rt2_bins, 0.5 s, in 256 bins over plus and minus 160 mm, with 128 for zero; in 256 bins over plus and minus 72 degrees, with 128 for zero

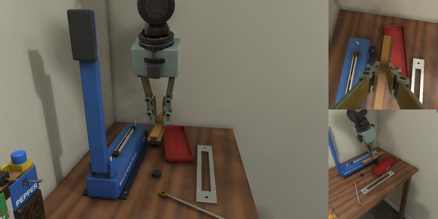R 807 -272 127, 1 -30 -95, -100 -1 -1, 20. Camera 692 451 400, 13 -94 -32, -99 -14 1

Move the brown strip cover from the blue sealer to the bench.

0 47 88 100 128 128 128 230
